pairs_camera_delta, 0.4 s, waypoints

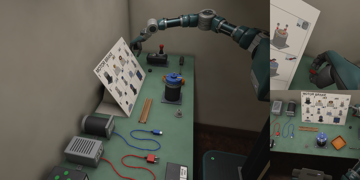R 4 -240 1272, -2 89 46, -88 -23 41, 20, tips 15 31 123, 23 66 125, 6 65 125, -10 40 65, -21 39 59. Base. Camera 682, -4 -80 -59

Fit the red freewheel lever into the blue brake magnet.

position x=-33 y=+33 z=+76 rotation rx=-0.3 ry=-0.5 rz=+0.3 grip=+6 thumb thumb_x=+0 thumb_y=-4 thumb_z=+1 index index_x=+0 index_y=+2 index_z=+1 middle middle_x=+0 middle_y=+2 middle_z=+1 ring ring_x=+0 ring_y=+0 ring_z=+0 little little_x=+0 little_y=+0 little_z=+1 | base forward=+0 left=+0 turn_left=+0.0
